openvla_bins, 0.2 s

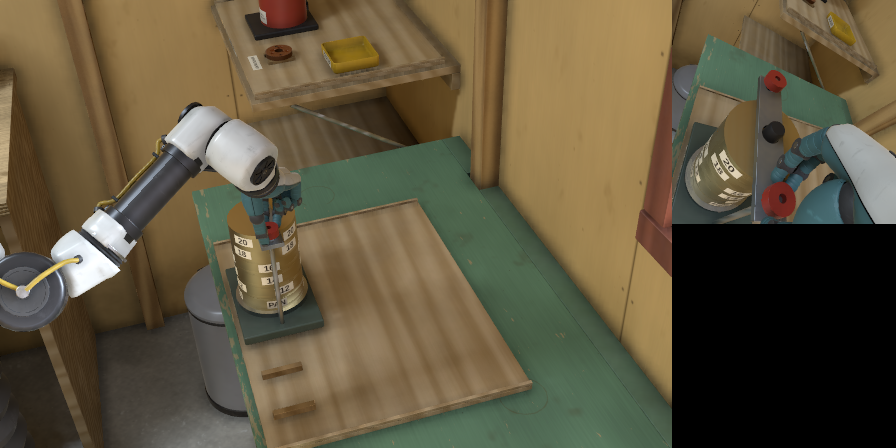R -104 7 1327, 7 80 59, 15 -59 79, 29, tips 15 25 125, 24 69 125, 6 69 125, -10 41 66, -22 39 60. Base. Camera 1820, -7 -80 -60

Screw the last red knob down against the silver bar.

128 128 129 124 78 91 51 128 133 128 128 124 128 128 124 128 128 128 128 128 128 128 128 128 128
